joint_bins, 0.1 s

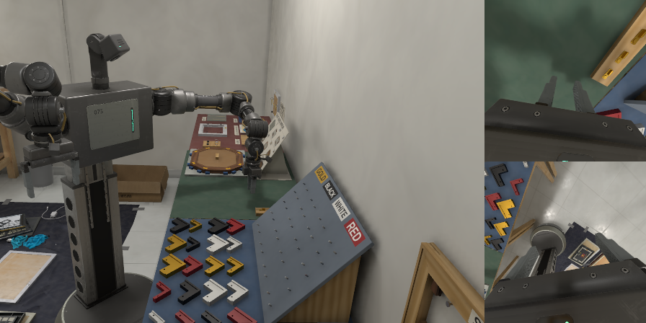R joints 146 46 -132 113 -78 34 147, 450 -374 1171, 0 0 -100, 0 -100 0, 110. L joints 84 68 -99 104 -77 -5 4, 435 484 876, -1 0 -100, 86 -52 0, 33. Torso joints 757. Base. Camera 1447 -756 1643, -61 70 -37, 74 67 5

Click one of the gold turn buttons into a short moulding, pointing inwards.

128 128 128 128 128 127 128 255 132 114 119 115 134 133 117 76 129 128 128 128
